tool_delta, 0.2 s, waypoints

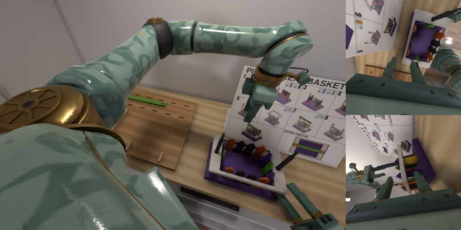R 333 477 137, -30 0 95, 0 100 -1, 57. L 236 339 326, -1 100 0, -31 0 -95, 38. Base. Head 54 47. Camera 1370, 0 73 69, 100 0 0

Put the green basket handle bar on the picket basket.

R500483462500500500513 L446482497500500500500 B500500500
